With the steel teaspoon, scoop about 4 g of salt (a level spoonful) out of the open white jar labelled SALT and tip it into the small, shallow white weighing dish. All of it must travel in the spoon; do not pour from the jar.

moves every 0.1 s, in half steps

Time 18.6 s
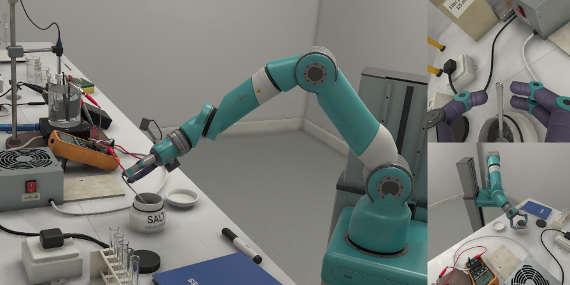C520 R463649583423549460489552585024t500481608i510519610m490519610e560584597

hold
hold
hold
hold
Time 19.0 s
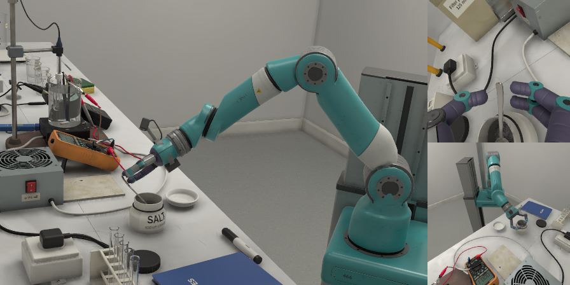C520 R463649583423549460489552585024t500481608i510519610m490519610e560584597

hold
hold
hold
hold
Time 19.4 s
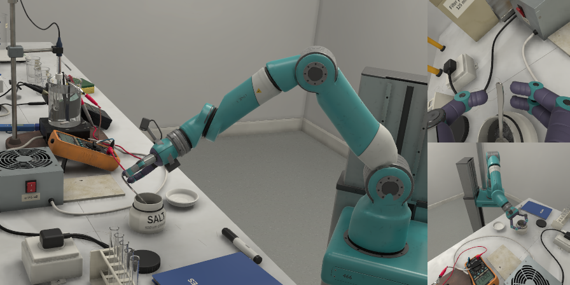C520 R463649583423549460489552585024t500481608i510519610m490519610e560584597

hold
hold
hold
hold
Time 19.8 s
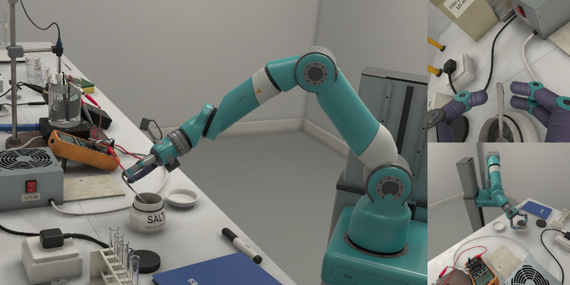C520 R463649583423549460489552585024t500481608i510519610m490519610e560584597

hold
hold
hold
hold
hold
